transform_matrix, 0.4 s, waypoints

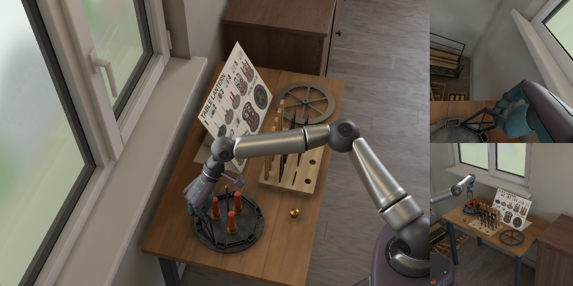R 688 -5 185, 0 0 -100, 55 84 0, 1, tips 15 36 124, 24 51 125, 6 52 124, -10 43 56, -22 42 51. Base. Camera 315 852 1631, 22 -60 -77, -96 -28 -5
matrix: -0.836 0.548 0.004 0.688 0.548 0.836 -0.004 -0.005 -0.006 -0.001 -1.000 0.185; gripper: 0.001; thumb: 0.015 0.036 0.124; index: 0.024 0.051 0.125; middle: 0.006 0.052 0.124; ring: -0.010 0.043 0.056; little: -0.022 0.042 0.051
base: 0.000 0.000 0.000

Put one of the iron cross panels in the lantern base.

matrix: -0.836 0.548 0.004 0.686 0.548 0.836 -0.004 -0.007 -0.005 -0.001 -1.000 0.180; gripper: 0.000; thumb: 0.016 0.048 0.121; index: 0.022 0.044 0.122; middle: 0.006 0.048 0.122; ring: -0.011 0.042 0.056; little: -0.022 0.042 0.050
